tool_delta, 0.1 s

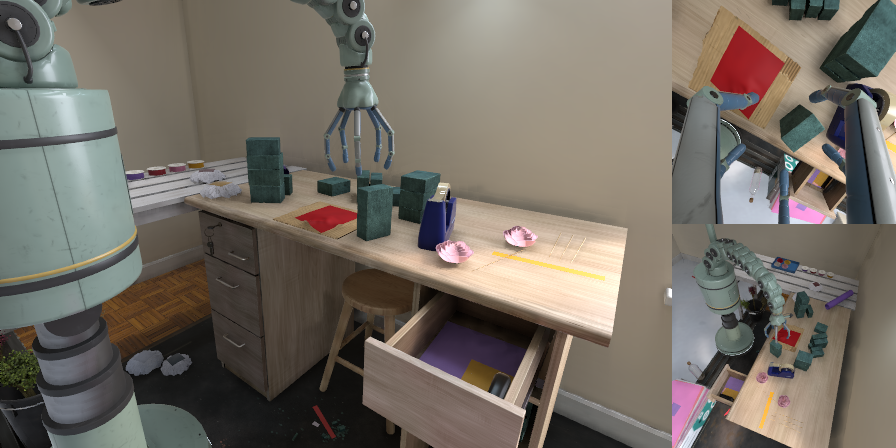R 62 178 930, 7 100 5, 50 1 -87, 124, tips 0 -68 191, 65 -21 192, 40 55 191, -40 55 191, -65 -21 192. Camera 523, 0 34 94, 100 0 0

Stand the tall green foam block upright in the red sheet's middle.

R508529501499502505501t500500500i500500500m500500500r500500500l500500500
